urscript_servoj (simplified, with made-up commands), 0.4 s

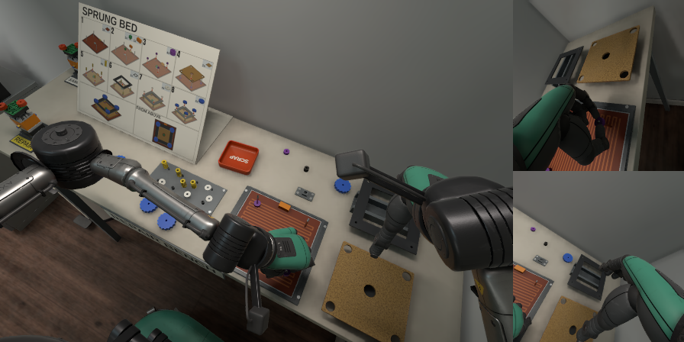R joints 76 56 -36 115 -115 103 -139, 494 -245 240, 0 0 -100, 100 0 0, 96, tips 15 -12 123, 21 106 124, 4 106 125, -13 107 122, -28 104 102. L joints 84 14 -86 108 50 -71 52, 402 -151 39, 1 0 -100, -70 71 -1, 4, tips 18 -33 106, 18 -59 108, 7 -45 64, -10 -42 58, -22 -41 53. Torso joints 253. Base. Camera 240 -152 603, 49 26 -83, 52 -85 4
right: servoj([1.3301, 0.9786, -0.6294, 2.0031, -2.0123, 1.7924, -2.4181])
right: rq_move(0)
right: set_thumb([0.015, -0.012, 0.123])
right: set_index([0.021, 0.106, 0.124])
right: set_middle([0.004, 0.106, 0.125])
right: set_ring([-0.013, 0.107, 0.122])
right: set_little([-0.028, 0.104, 0.102])
left: servoj([1.4661, 0.2425, -1.4928, 1.8879, 0.8741, -1.2330, 0.9028])
left: rq_move(245)
left: set_thumb([0.018, -0.033, 0.106])
left: set_index([0.018, -0.059, 0.108])
left: set_middle([0.007, -0.045, 0.064])
left: set_ring([-0.010, -0.042, 0.058])
left: set_little([-0.022, -0.041, 0.053])
set_torso([0.253])
set_base([0.000, 0.000, 0.0000])

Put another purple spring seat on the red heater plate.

left: servoj([1.4174, 0.2441, -1.5333, 1.8739, 0.8094, -1.1944, 0.9136])
left: rq_move(255)
left: set_thumb([0.018, -0.034, 0.105])
left: set_index([0.019, -0.055, 0.106])
left: set_ring([-0.010, -0.041, 0.058])
left: set_little([-0.021, -0.041, 0.052])
